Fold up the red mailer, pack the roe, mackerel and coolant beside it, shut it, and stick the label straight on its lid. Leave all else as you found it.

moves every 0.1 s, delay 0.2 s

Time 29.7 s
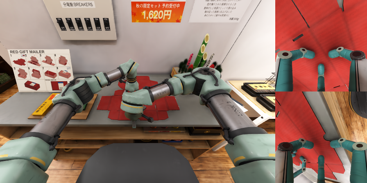C542 R495619331500591541413520455046t500470632i530517633m475515632e562553323 L491623371500600501501499600038t500529630i523487629m478487629e439567323 E500542

R500493501507500500500
R500493502506500500500i492495497
R501493502505500500500i491495497
R500494503504500500500i490494496
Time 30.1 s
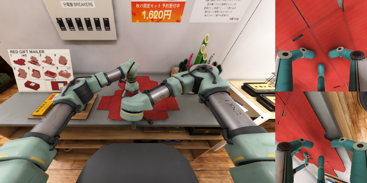C542 R495617331500587550413525458049t500469633i532518634m473515633e559550324 L491623370500600501501499600038t500529630i523487629m478487629e439567323 E500542

R500494504i489494496
R500494505i488493496
R500493505i488493495
R500492506i487492495
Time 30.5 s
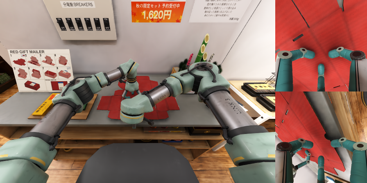C542 R495615331500584554413527458049t500469633i531518634m473515633e558548324 L491623371500600501501499600038t500529630i523487629m477487629e439567323 E500542

R500492506i486492494
R500491507
R500490508i485492494
R500490510500501500500i485492494
